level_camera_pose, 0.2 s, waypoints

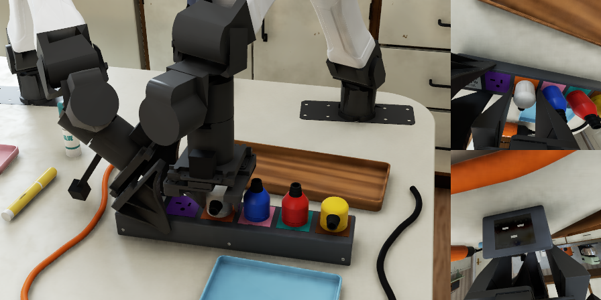R -95 573 734, 75 63 -18, 24 0 97, 60. L -23 546 722, -2 99 -11, 97 -1 -23, 44. Camera 601, -2 54 84, 100 3 0
R476643434575563482524500597060 L494637431498599489597499477044

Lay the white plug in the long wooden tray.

R476643434575563482524500597050 L494637431497599489597500477029
